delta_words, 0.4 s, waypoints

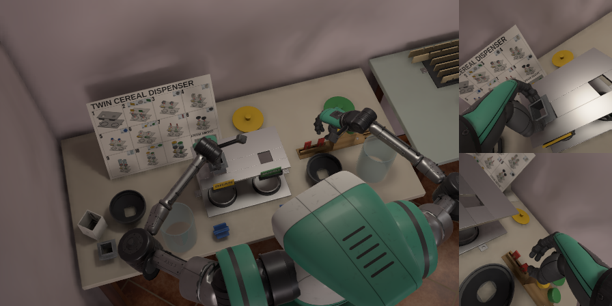R 285 1550 977, -6 100 1, -61 -5 79, 15, tips 15 32 124, 24 61 125, 7 62 125, -10 40 66, -21 39 59. L -74 1508 857, 15 98 -9, 29 -13 -95, 43, tips 14 -18 124, 24 -74 125, 7 -77 125, -10 -43 56, -22 -41 51. Base. Camera 2464, -2 86 50, 100 2 0

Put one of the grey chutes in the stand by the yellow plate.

R left 1 up 1t500500500i500499500m500500500r500500500l500500500 L left 2 down 9 away 2 tipleft 1 close 15t503478495i499510498m500511497r500500500l501501501 B501500500
